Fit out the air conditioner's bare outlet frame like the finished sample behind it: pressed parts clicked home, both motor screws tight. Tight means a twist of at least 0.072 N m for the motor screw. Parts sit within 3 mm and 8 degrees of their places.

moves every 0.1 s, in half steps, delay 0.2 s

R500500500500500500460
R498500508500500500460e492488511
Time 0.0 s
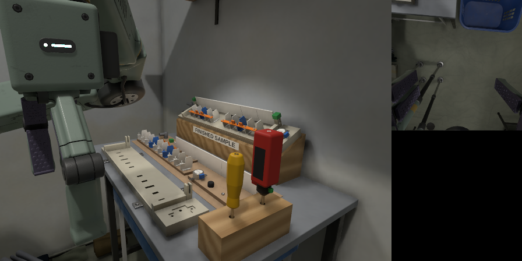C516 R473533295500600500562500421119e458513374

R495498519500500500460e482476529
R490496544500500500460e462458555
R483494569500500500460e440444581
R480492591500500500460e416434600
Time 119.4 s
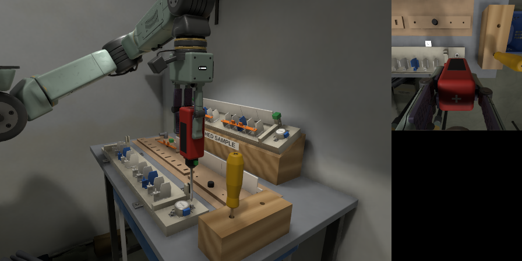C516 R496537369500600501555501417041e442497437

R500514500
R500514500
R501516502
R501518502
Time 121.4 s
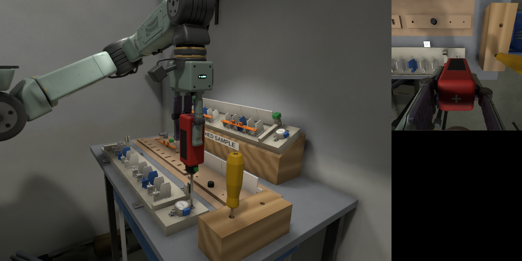C516 R496540369500600501555501417041e443499438

hold
hold
hold
hold
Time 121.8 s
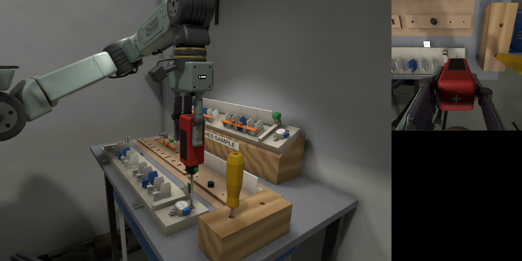C516 R496540369500600501555501417041e443499438

hold
hold
hold
hold
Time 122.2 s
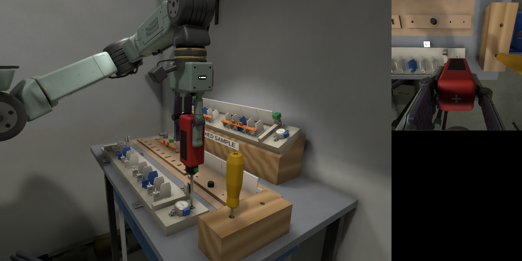C516 R496540369500600501556501417041e442499438

hold
hold
R501506502
R500492500
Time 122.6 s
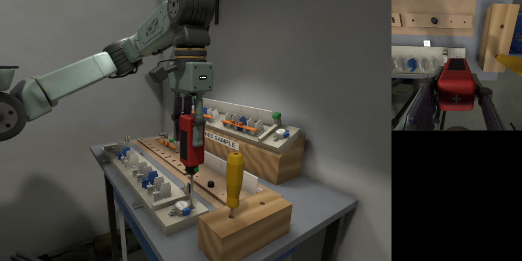C516 R496540369500600501557501418041e442499438

R496468497
R486442492
R469430481
R452430467
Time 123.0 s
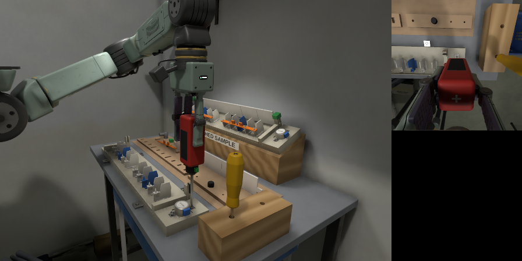C516 R496540369499600501557501418041e442498438

R454494471
R466524476
R475528484
R487524493
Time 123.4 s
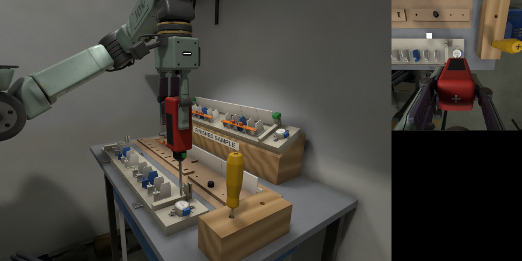C516 R488532363500600501555501417041e441494436

R497516499
hold
hold
hold
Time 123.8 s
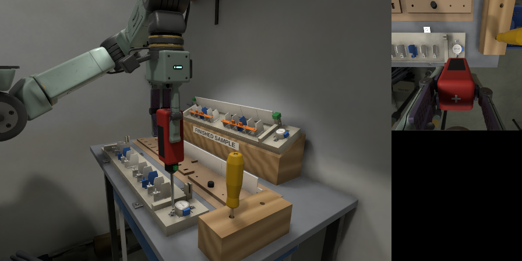C516 R486536362500600501555501417041e441495437

R504504503
R506510503
R504514503
R500514500
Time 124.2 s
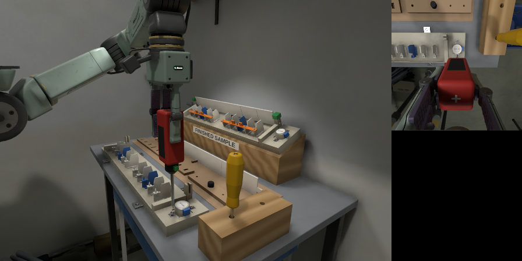C516 R486537362500600501556501417041e441496437

R500514500
R501516502
R501516502
R499510503
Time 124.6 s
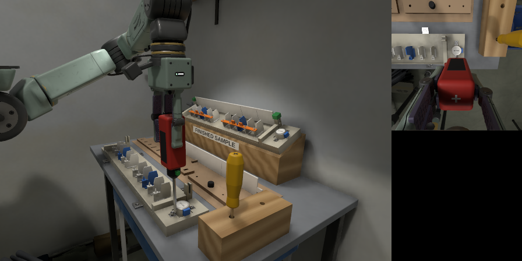C516 R487540362501600500555499417041e441497438

R498510501
hold
R501512502
hold
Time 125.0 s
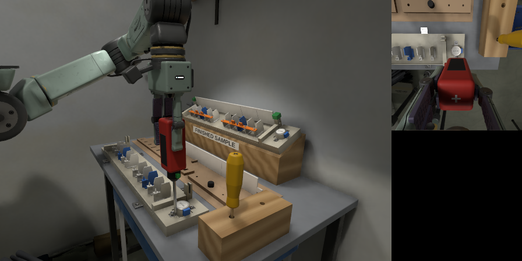C516 R487540362501600500555499417041e441497438

hold
R499514503
hold
hold
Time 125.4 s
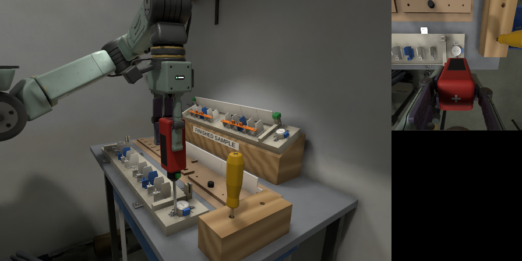C516 R487540362501600500555499417041e441497438

hold
hold
hold
hold
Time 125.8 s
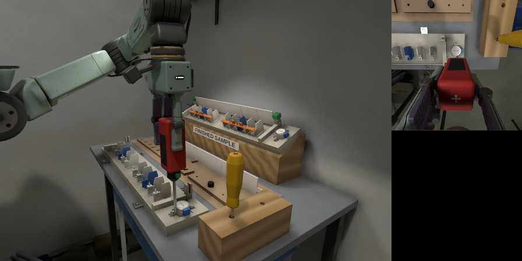C516 R487540362501600500555499417041e441497438

hold
hold
hold
hold
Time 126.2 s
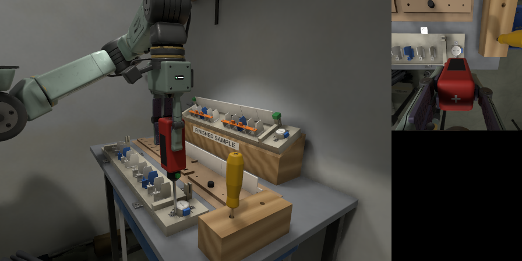C516 R486540362501600500555499417041e441497438

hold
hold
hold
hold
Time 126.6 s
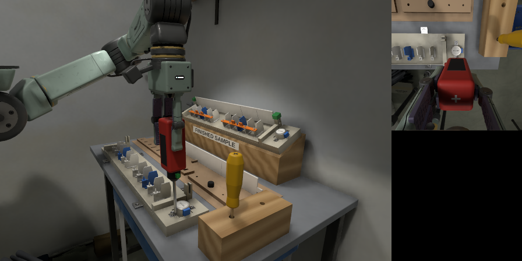C516 R486540362501600500555499417041e441497438

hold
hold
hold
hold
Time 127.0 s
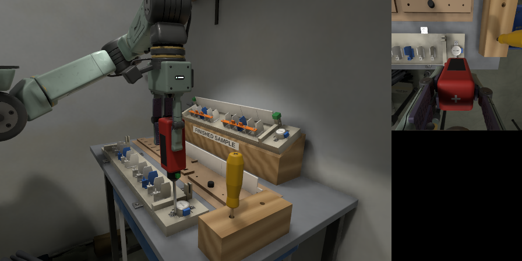C516 R486540362501600500555499417041e441497438

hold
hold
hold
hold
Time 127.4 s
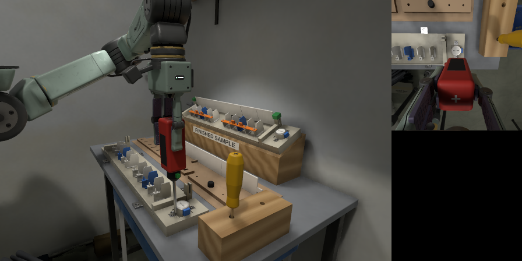C516 R486540362501600500555499417041e441497438

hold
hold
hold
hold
